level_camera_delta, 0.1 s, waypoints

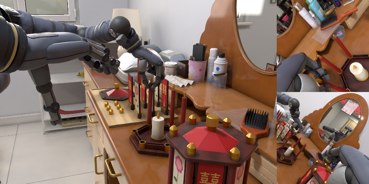R -94 140 413, 31 86 40, 53 -50 68, 96, tips 15 -12 123, 21 106 124, 4 106 125, -13 107 122, -28 104 102. L 46 280 890, 2 100 1, -100 2 7, 6, tips 15 -36 124, 24 -55 125, 6 -58 125, -10 -43 56, -22 -42 51. Base. Camera 462, 0 32 95, 100 -1 0

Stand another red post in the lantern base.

R501500501t500500500 L500506500500499500494t500489497i499504498m500507497r500500500l500500500 B500500500
